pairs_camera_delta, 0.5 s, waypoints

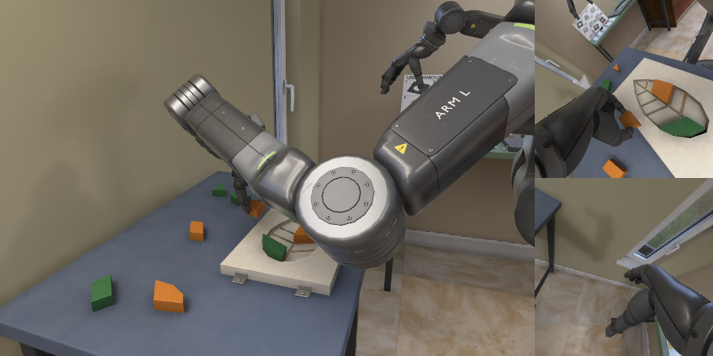R 403 -260 1108, 3 94 33, -76 -19 62, 96, tips 15 -12 123, 21 106 124, 4 106 125, -13 107 122, -28 104 102. L -23 45 691, 4 94 34, -62 30 -73, 16, tips 15 -25 124, 15 -67 125, 6 -45 63, -10 -42 56, -22 -41 51. Camera 1201, -3 -94 -33

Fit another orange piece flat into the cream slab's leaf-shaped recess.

R: position x=+0 y=+0 z=+0 | L: position x=+70 y=-5 z=+5 rotation rx=+1.3 ry=+34.1 rz=+11.1 grip=-15 thumb thumb_x=+1 thumb_y=-10 thumb_z=-3 index index_x=+2 index_y=+11 index_z=-3 middle middle_x=+0 middle_y=+0 middle_z=+0 ring ring_x=+0 ring_y=+0 ring_z=+0 little little_x=+0 little_y=+0 little_z=+0
